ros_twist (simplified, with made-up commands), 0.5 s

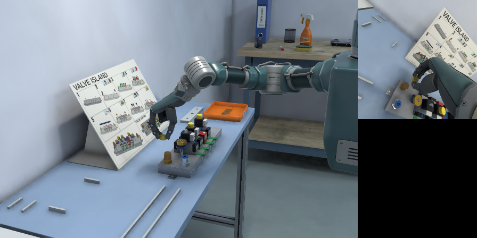R 574 -71 121, 2 1 -100, 100 9 2, 12, tips 15 33 124, 24 60 125, 6 61 125, -10 43 56, -22 42 51. Base. Camera 51 859 556, 42 -84 -34, -89 -45 -1

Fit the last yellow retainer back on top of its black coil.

twist: {linear: {x: -0.056, y: -0.162, z: 0.025}, angular: {x: 0.00, y: 0.00, z: 0.00}}
gripper: {position: 0.000}
thumb: {thumb_x: 0.000, thumb_y: 0.000, thumb_z: 0.000}
index: {index_x: 0.000, index_y: 0.000, index_z: 0.000}
middle: {middle_x: 0.000, middle_y: 0.000, middle_z: 0.000}
ring: {ring_x: 0.000, ring_y: 0.000, ring_z: 0.000}
little: {little_x: 0.000, little_y: 0.000, little_z: 0.000}
cmd_vel: {linear: {x: 0.000, y: 0.000}, angular: {z: 0.000}}
